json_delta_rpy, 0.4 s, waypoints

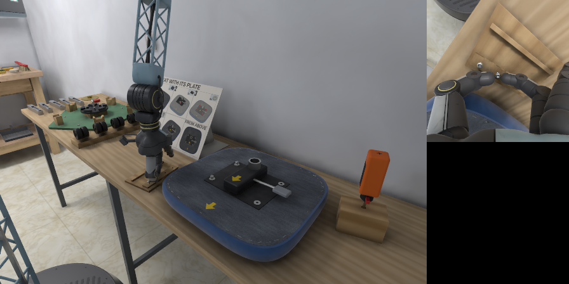R 472 53 805, 1 3 -100, 33 94 3, 10, tips 0 -18 158, 30 123 158, 0 16 161, -30 125 157. Base. Camera 424 -736 1288, 28 86 -43, 95 -31 -2

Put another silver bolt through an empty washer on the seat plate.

{"arm": {"position": {"x": 0.1, "y": 0.0, "z": 0.1}, "grip": 0.00, "thumb": {"thumb_x": 0.0, "thumb_y": 4.9, "thumb_z": -0.3}, "index": {"index_x": 0.0, "index_y": 1.4, "index_z": -1.1}, "middle": {"middle_x": 0.0, "middle_y": -8.2, "middle_z": 0.1}, "ring": {"ring_x": 0.0, "ring_y": -0.1, "ring_z": 0.1}}}
